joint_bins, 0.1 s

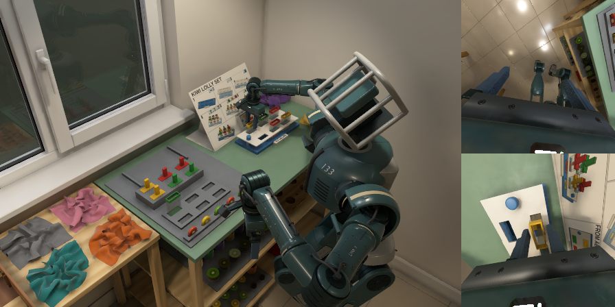R joints 94 107 -98 90 -92 85 -60, 261 -640 88, 2 -1 -100, 68 -73 2, 34. L joints 105 54 -81 120 109 -104 69, 362 206 249, 0 0 -100, 0 -100 0, 110. Torso joints 370. Base. Camera 485 976 1136, -6 -80 -60, -100 7 0

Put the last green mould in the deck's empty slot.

129 129 137 129 128 137 128 79 128 128 128 128 128 128 128 255 128 128 128 128
